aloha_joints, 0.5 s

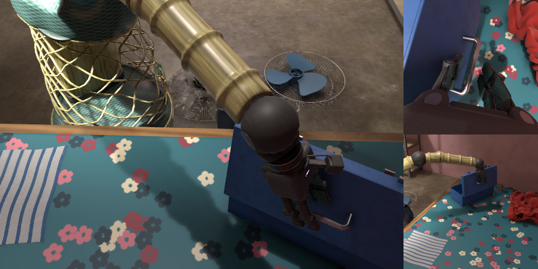R joints 112 0 -9 36 29 -59 -28, 1118 -208 247, 34 27 -90, 29 -94 -17, 44. Torso joints 397. Camera 1273 -633 893, -49 46 -74, 69 73 0
[1.962, 0.005, -0.152, 0.627, 0.499, -1.031, -0.497, 0.39, 0.397]

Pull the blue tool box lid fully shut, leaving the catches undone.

[1.946, 0.008, -0.148, 0.622, 0.498, -1.018, -0.502, 0.39, 0.397]
